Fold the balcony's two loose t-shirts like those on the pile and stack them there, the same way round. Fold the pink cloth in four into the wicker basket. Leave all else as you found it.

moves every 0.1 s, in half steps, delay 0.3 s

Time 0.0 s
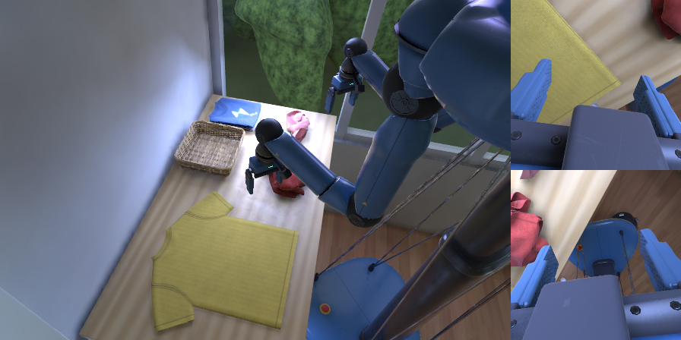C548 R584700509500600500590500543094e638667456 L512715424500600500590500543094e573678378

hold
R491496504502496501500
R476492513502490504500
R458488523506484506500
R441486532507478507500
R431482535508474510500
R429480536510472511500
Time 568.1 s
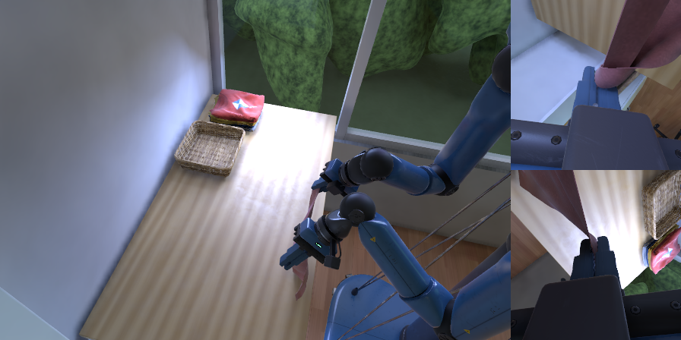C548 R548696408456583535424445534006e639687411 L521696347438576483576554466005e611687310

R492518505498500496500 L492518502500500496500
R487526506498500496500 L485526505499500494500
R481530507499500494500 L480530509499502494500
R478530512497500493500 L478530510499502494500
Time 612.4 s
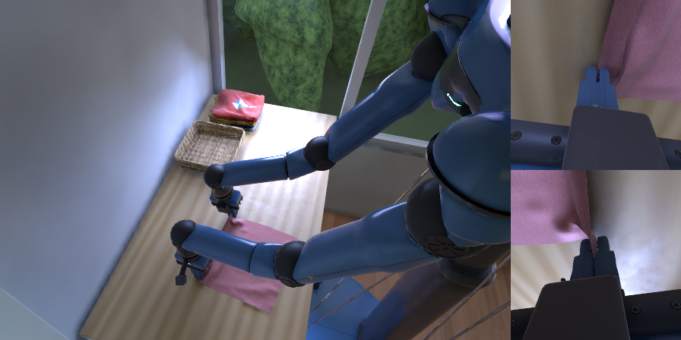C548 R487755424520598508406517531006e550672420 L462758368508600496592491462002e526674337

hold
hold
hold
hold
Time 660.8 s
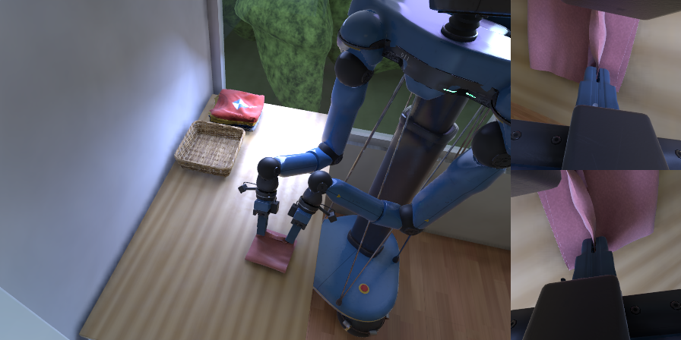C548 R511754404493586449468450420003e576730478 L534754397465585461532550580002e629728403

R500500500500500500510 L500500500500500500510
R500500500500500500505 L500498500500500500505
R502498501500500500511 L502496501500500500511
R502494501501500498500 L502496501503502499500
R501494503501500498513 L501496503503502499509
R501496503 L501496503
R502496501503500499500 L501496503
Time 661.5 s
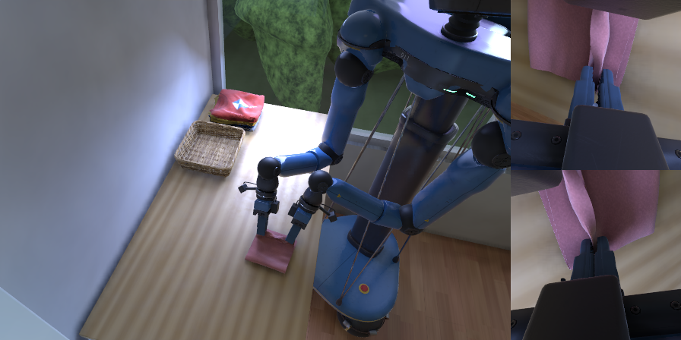C548 R511754404493586450467451419005e576730478 L535754397465586462533549581011e629728402

L502498501501500498500
hold
hold
hold
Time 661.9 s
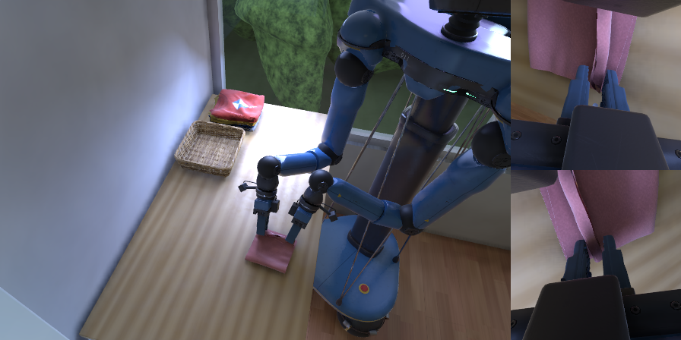C548 R511753404493587451467452419018e575730478 L535753398466586462533549581018e629728403

R504500509503500499500 L503498507503500499500
R506500520506500499500 L506498513506498499500
R509498527509502496500 L509498520509498496500
R512494531512502496503 L510494525512500496503
R511490528510500495500 L510488522512500496500
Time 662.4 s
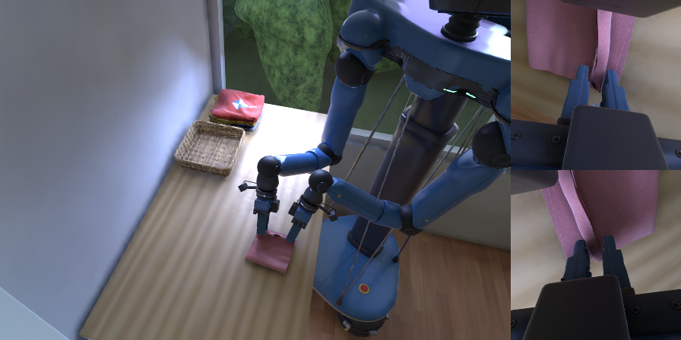C548 R512753405494587452467453418018e575730478 L535753398466587463534548581018e629728403

R510486522510500495504 L507484519510500495500
R507482516 L504482512507500497500
R504482509506498499500 L502484508504500498500
L502490504503500499500
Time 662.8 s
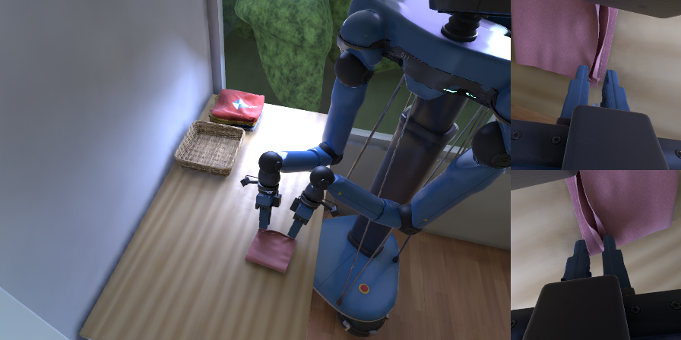C548 R514752411496591458465460415018e576730478 L537752403469590470534540585022e628728403

R500496500
L500500500
hold
hold
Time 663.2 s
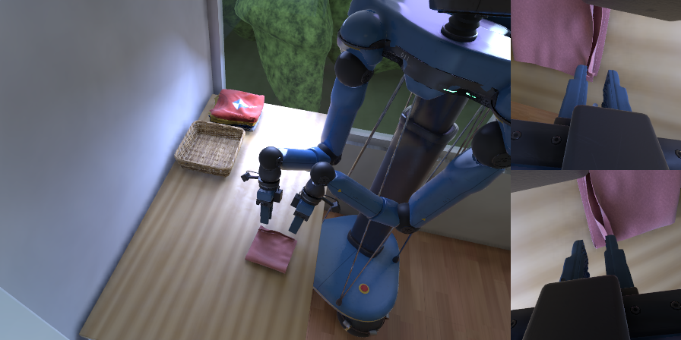C548 R515749413497593462465464414022e575730477 L538749405470592474535536586021e626727403

hold
R500496500 L500494500
R500484500e500484500 L500482500e497484501
R500466500e500466500 L500468500e500466500
R500454500e498458499 L500454500e498456499
R502450501e497458498 L502450501e497458501
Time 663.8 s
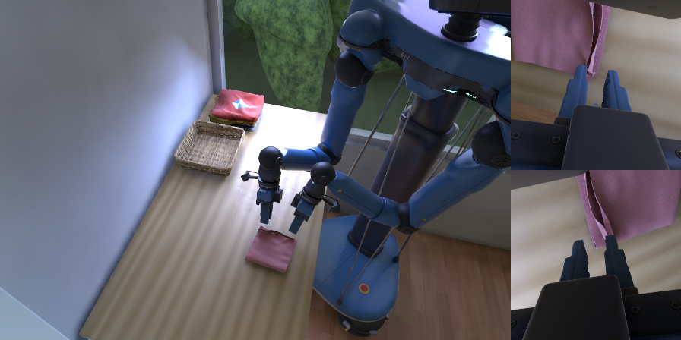C548 R515749413498593462465464413022e574730477 L538748405470592474535536587021e626727403

R500454500e498460499 L500454500e497458501
R500458500e500460500 L500458500e497458501
R500460500e500460500 L501460498e500460500
R500462500e502460501 L500462500e500460500
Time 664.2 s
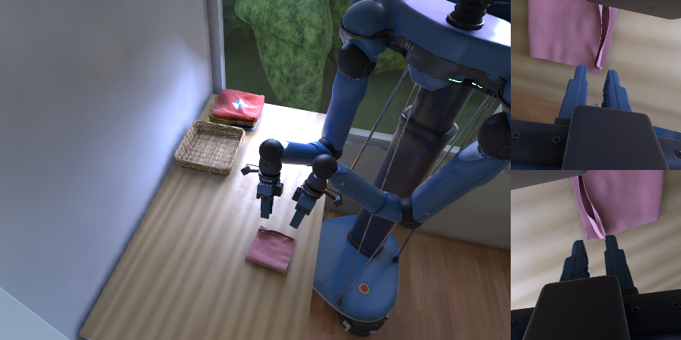C548 R515739413498593462465464414022e574722477 L538739405470592474535536587021e626719403

R501470498e505460503 L502472501e504460500
R502486501e505474503 L502486501e506476499
hold
R500500500
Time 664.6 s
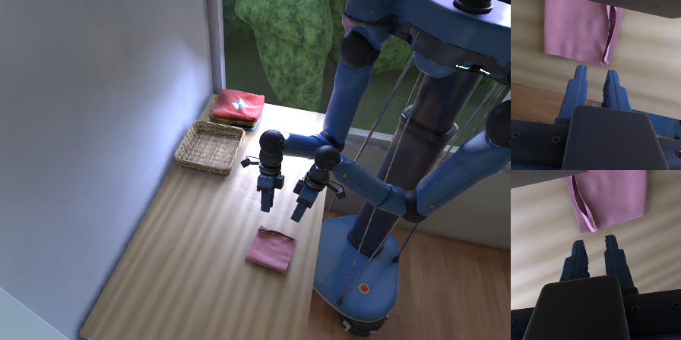C548 R515730413498593462465464414022e574713476 L538730405470592474535536587021e626710403

L498498499
hold
hold
R496502491501500498500 L496504491501500498500
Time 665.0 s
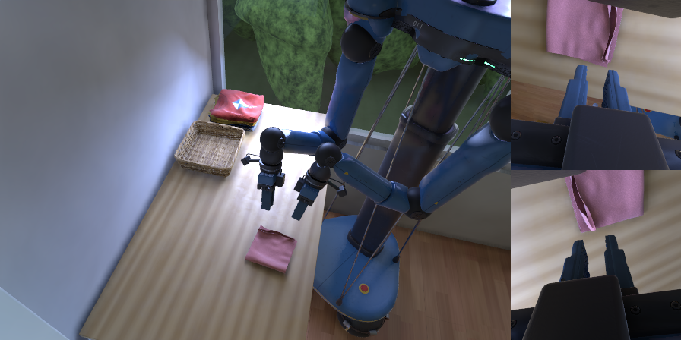C548 R515729413498593462465464414022e575710477 L538728405470592474535536586021e626707403

R492508479504502498500 L492510479504500498500
R489518468506502499500 L488518467505498496500
R485524460507500497500 L486524458506498494500
R485530460509500496500 L486530458508500495500
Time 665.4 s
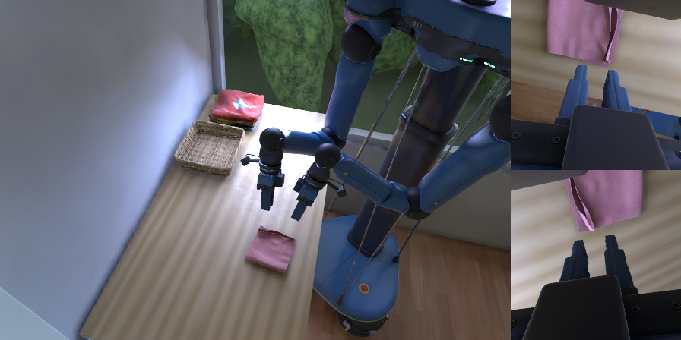C548 R514729412498593463465465413022e572710475 L537729403471592474535535587021e626707403

R485532463509500496500 L485532463509500494500
R487534468507500497500 L488534467509500494500
R489534472507500497500 L490536470508500495500
R490538475509500496500 L491540473508498495500
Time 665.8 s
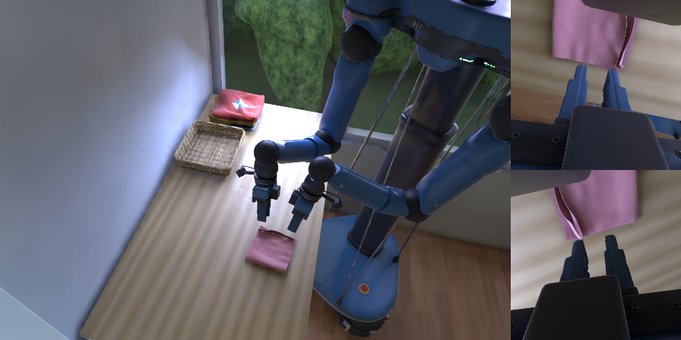C548 R511735403500595469463471411022e566709469 L534735395475595479536529589021e623706400

R490542475511500497500 L491544476510500495500
R493548481512500496500 L493548481512500496500
R496548491510500495500 L496548491509500496500
R500540500507500497500 L501538498507500497500
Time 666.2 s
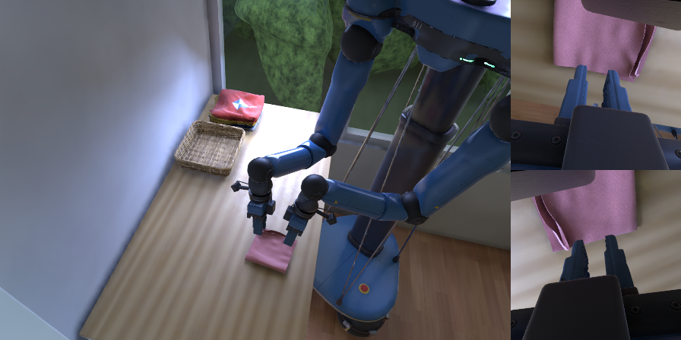C548 R508744397503597475463478410022e562707464 L532744388480597485536521591021e621706397

R503530507504500500500 L504528505
R503516507 L501514506502500501500
L501504503
hold
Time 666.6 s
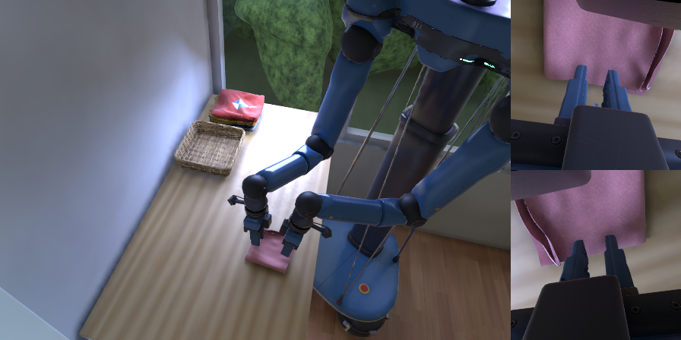C548 R508754396506598482462486408022e560707462 L531753386482598492537514592021e621705396

hold
hold
R502498504 L502500504
R505498508 L504500509
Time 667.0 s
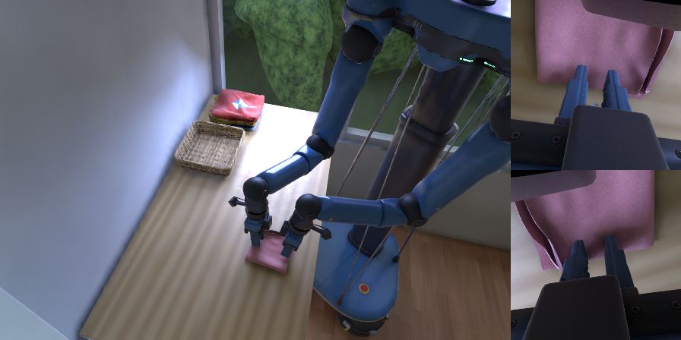C548 R508755396506598483462486408022e561707462 L531755387482598492537514592021e621706396

R504500512 L506500513
R505500515 L507500516
R507500516 L508502517
R508502517 L508502517
